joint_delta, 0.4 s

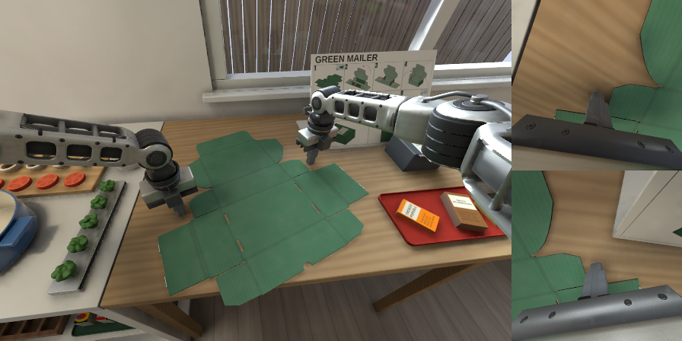R joints 80 25 -99 47 93 -74 1, 586 -245 12, 0 0 -100, 35 -94 0, 0. L joints 96 31 -123 97 92 -59 84, 440 149 12, 0 0 -100, 35 -94 0, 0. Torso joints 417. Base. Head -7 46. Camera 118 -9 471, 69 -8 -72, -12 -99 0

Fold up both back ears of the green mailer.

R501494497522492501537501 L496468501460526502481500 B500500500
